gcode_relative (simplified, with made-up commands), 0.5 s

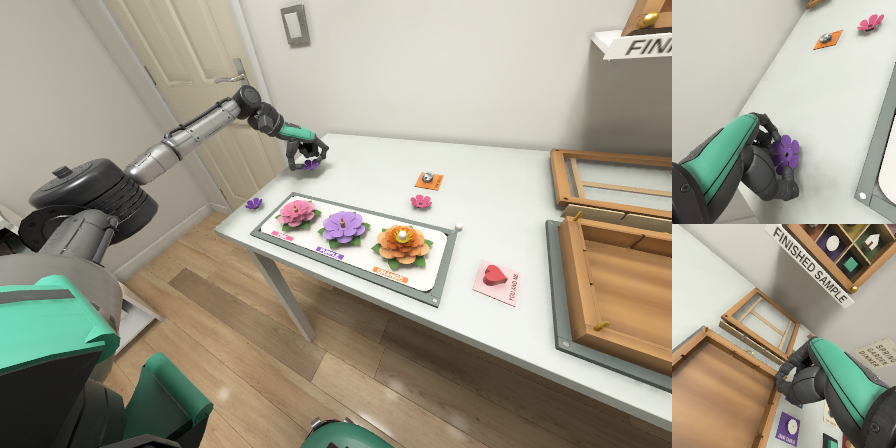R 558 -287 969, 0 0 -100, 100 -1 0, 0, tips 14 42 123, 19 52 126, 6 44 68, -10 41 61, -21 40 55. L 642 443 848, 0 -1 -100, -82 58 -1, 26, tips 16 -19 106, 16 -76 107, 6 -44 69, -9 -40 62, -21 -40 56. Base. Head 31 30. Camera 202 47 1164, 57 45 -69, 50 -86 -15

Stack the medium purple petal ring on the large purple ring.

T2 G91 G1 X-62.6 Y-82.4 Z30.3 A0.2 B-0.1 C-9.0 S22.6
